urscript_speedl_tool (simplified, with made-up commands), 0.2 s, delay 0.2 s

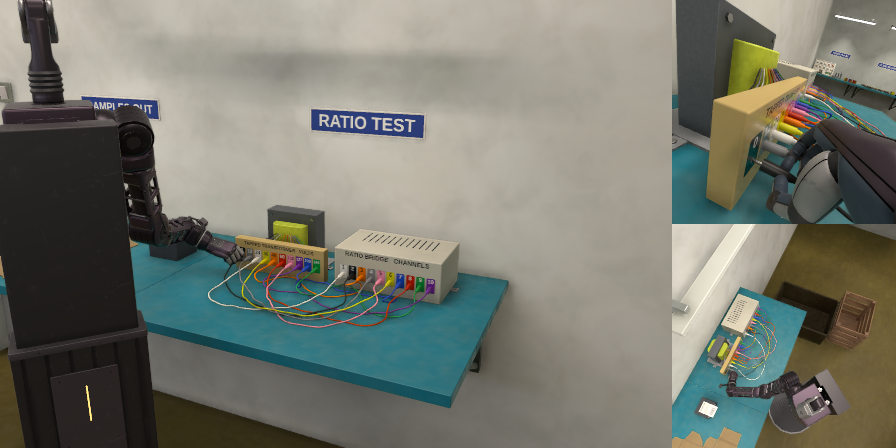R -314 690 1804, 38 85 35, 89 -23 -40, 0, tips 15 30 90, 15 49 91, 5 37 54, -9 35 48, -19 35 44. Base. Camera 724, 0 30 95, 100 0 0

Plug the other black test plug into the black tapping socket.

speedl(in_tool([0.009, 0.003, 0.005, 0.00, 0.00, 0.00]), a=5)
rq_move(255)
set_thumb([0.004, 0.021, -0.011])
set_index([0.005, -0.018, -0.011])
set_middle([0.000, 0.005, -0.003])
set_ring([0.000, 0.000, 0.000])
set_little([0.001, 0.000, -0.005])
set_base([0.000, 0.000, 0.00])
